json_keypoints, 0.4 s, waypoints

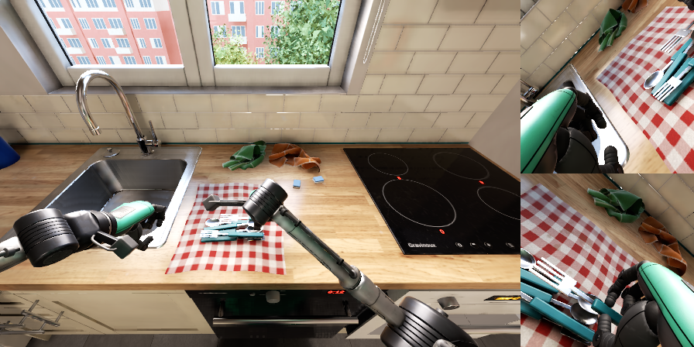R 429 7 206, -1 0 -100, 100 -1 -1, 3, tips 19 33 107, 19 58 108, 7 45 63, -10 42 56, -22 42 51. L 375 262 225, 12 -3 -99, -96 24 -12, 13, tips 18 -27 107, 17 -67 107, 6 -43 74, -10 -40 66, -21 -39 60. Base. Head 0 39. Camera 100 0 661, 76 0 -65, 0 -100 0
{"right": {"points": [430.0, 6.0, 325.9, 417.4, 6.6, 206.0, 440.7, 6.5, 205.8], "thumb": [18.7, 33.1, 106.6], "index": [19.4, 57.6, 108.0], "middle": [6.8, 45.3, 62.8], "ring": [-10.0, 42.5, 56.1], "little": [-21.8, 41.5, 51.0]}, "left": {"points": [361.2, 266.1, 344.3, 359.2, 266.3, 223.2, 391.1, 258.4, 227.2], "thumb": [17.6, -27.0, 106.7], "index": [17.3, -66.8, 107.5], "middle": [6.4, -43.5, 74.2], "ring": [-9.8, -40.4, 66.2], "little": [-21.5, -38.9, 59.6]}, "base": [0.0, 0.0, 0.000], "head": [0.001, 0.680]}

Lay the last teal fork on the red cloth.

{"right": {"points": [429.9, 59.6, 311.9, 419.0, 60.6, 192.0, 439.0, 60.5, 191.8], "thumb": [19.3, 39.7, 104.0], "index": [20.4, 49.2, 103.2], "middle": [6.8, 44.5, 62.4], "ring": [-10.1, 42.7, 55.8], "little": [-21.1, 40.7, 51.7]}, "left": {"points": [353.2, 294.8, 344.0, 353.2, 294.7, 222.9, 385.1, 286.0, 227.5], "index": [17.3, -66.7, 107.4], "middle": [6.0, -43.8, 74.6], "ring": [-9.9, -40.5, 65.5], "little": [-21.5, -38.9, 59.7]}, "base": [-0.1, 0.1, 0.000], "head": [0.003, 0.681]}
